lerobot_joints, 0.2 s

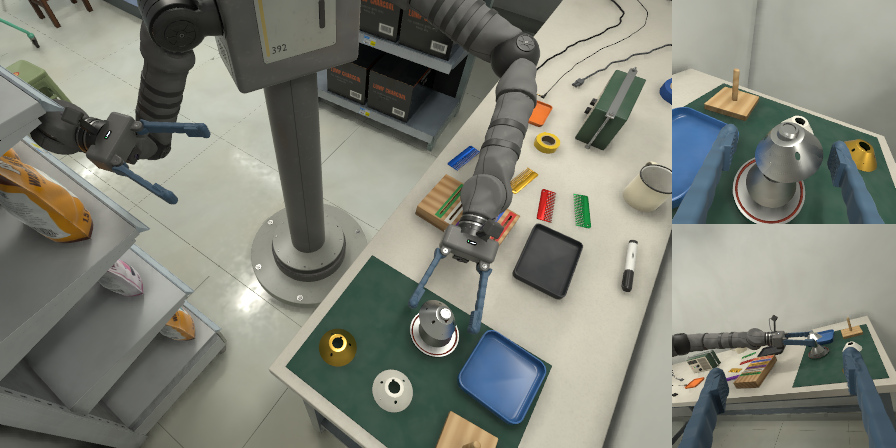R joints -13 21 57 139 -99 98 -53, 346 -322 273, 68 73 -7, 71 -68 -21, 124. L joints 74 31 -96 78 -42 3 -57, 736 2 90, 60 -74 -31, -76 -65 7, 100. Camera 895 -295 797, -50 24 -83, 44 90 0
{"right_j1.pos": -12.7, "right_j2.pos": 21.3, "right_j3.pos": 56.7, "right_j4.pos": 138.9, "right_j5.pos": -98.9, "right_j6.pos": 98.1, "right_j7.pos": -52.7, "right_grip.pos": 100, "left_j1.pos": 73.5, "left_j2.pos": 31.2, "left_j3.pos": -95.9, "left_j4.pos": 77.7, "left_j5.pos": -41.7, "left_j6.pos": 2.5, "left_j7.pos": -56.8, "left_grip.pos": 80}

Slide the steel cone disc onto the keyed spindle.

{"right_j1.pos": -12.7, "right_j2.pos": 21.3, "right_j3.pos": 56.7, "right_j4.pos": 138.9, "right_j5.pos": -98.9, "right_j6.pos": 98.1, "right_j7.pos": -52.7, "right_grip.pos": 100, "left_j1.pos": 87.7, "left_j2.pos": 27.4, "left_j3.pos": -117.6, "left_j4.pos": 84.3, "left_j5.pos": -20.9, "left_j6.pos": -19.3, "left_j7.pos": -45.4, "left_grip.pos": 80}
